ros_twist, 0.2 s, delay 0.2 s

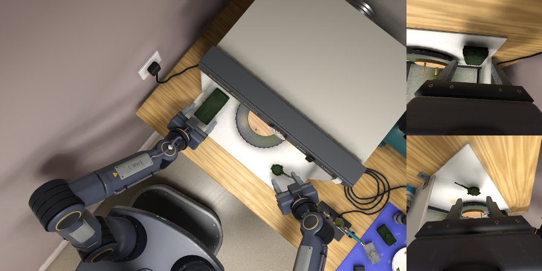R 505 -223 65, 37 44 -82, -76 65 0, 56. L 557 102 55, 75 -14 -65, 19 98 0, 82. Camera 423 17 1190, 7 4 -100, 49 -87 0

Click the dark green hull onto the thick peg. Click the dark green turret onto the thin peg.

right_twist: {linear: {x: 0.041, y: 0.039, z: -0.080}, angular: {x: 0.00, y: 0.00, z: 0.00}}
right_gripper: {position: 0.056}
left_twist: {linear: {x: 0.076, y: -0.012, z: -0.060}, angular: {x: 0.00, y: 0.00, z: -0.04}}
left_gripper: {position: 0.082}
